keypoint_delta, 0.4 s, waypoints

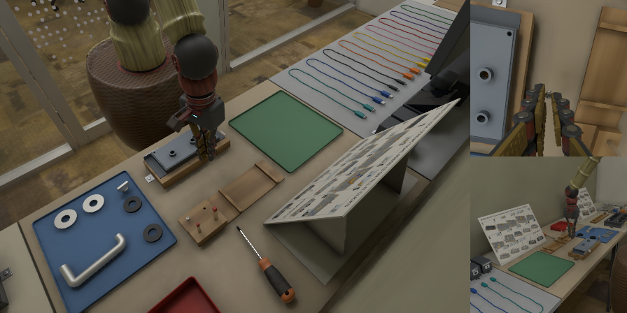R -77 565 474, 0 100 0, 81 0 -59, 7. Base. Camera 1479, -1 77 63, 100 1 0

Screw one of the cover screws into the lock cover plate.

R508493549501500487497500516 B500500500
